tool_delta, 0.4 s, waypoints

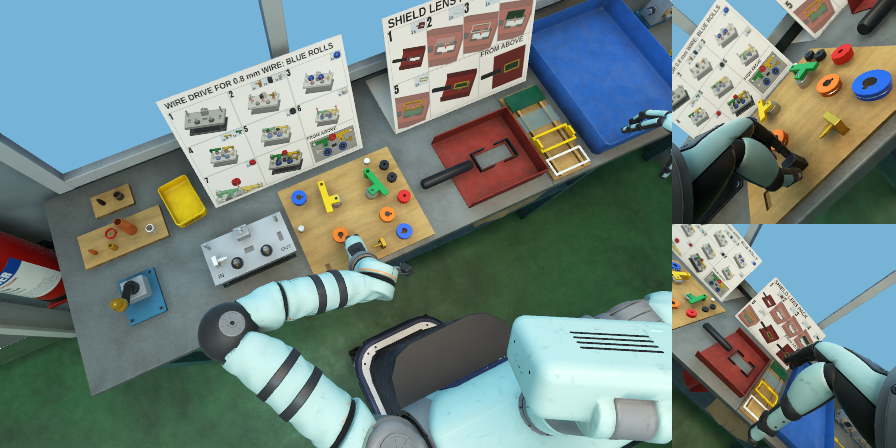R 543 620 334, 0 100 0, -42 0 91, 81, tips 13 -10 103, 18 89 104, 3 89 105. L 49 932 222, 0 100 0, 41 0 -91, 8, tips 13 -25 104, 13 -54 105, 5 -37 62. Base. Camera 966, 0 95 31, 100 0 0

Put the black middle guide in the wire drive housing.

R499500500500500500500 L500500501500500500494t500495500i500503500m500500501 B500500500
